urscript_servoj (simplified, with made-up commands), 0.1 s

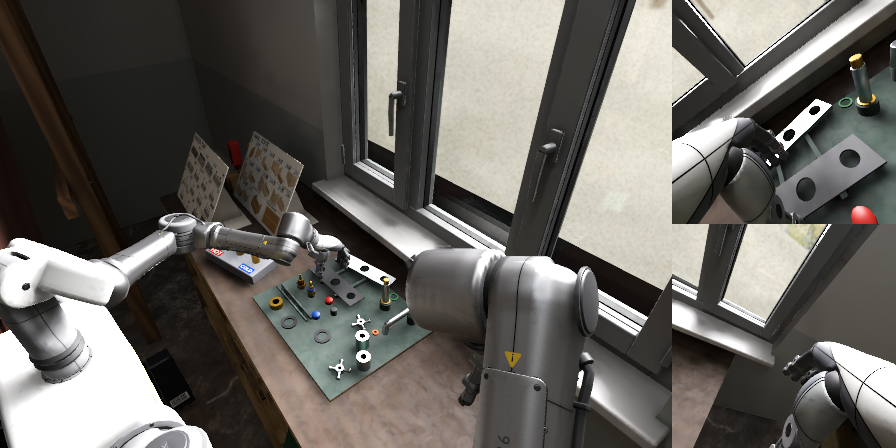R joints 87 109 -47 102 -89 98 -137, 455 -481 1224, 0 1 -100, 88 -48 0, 104, tips 9 -10 133, 25 112 135, 7 113 135, -11 113 131. L joints 62 48 -63 103 44 -71 63, 724 152 852, 0 0 -100, -99 13 0, 69, tips 12 -8 134, 25 -94 135, 6 -93 135, -11 -94 131. Torso joints 621. Base. Camera 101 -566 1690, 55 61 -57, 71 -70 -5
right: servoj([1.5131, 1.9085, -0.8157, 1.7810, -1.5531, 1.7036, -2.3853])
right: rq_move(0)
right: set_thumb([0.009, -0.010, 0.133])
right: set_index([0.025, 0.112, 0.135])
right: set_middle([0.007, 0.113, 0.135])
right: set_ring([-0.011, 0.113, 0.131])
left: servoj([1.0810, 0.8435, -1.1013, 1.8060, 0.7678, -1.2402, 1.0916])
left: rq_move(86)
left: set_thumb([0.012, -0.008, 0.134])
left: set_index([0.025, -0.094, 0.135])
left: set_middle([0.006, -0.093, 0.135])
left: set_ring([-0.011, -0.094, 0.131])
set_torso([0.621])
set_base([0.000, 0.000, 0.0000])

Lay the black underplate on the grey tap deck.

right: servoj([1.5131, 1.9076, -0.8156, 1.7802, -1.5536, 1.7041, -2.3855])
left: servoj([1.0787, 0.8348, -1.1046, 1.8019, 0.7599, -1.2406, 1.0964])
left: rq_move(84)
set_base([0.000, 0.000, -0.0005])
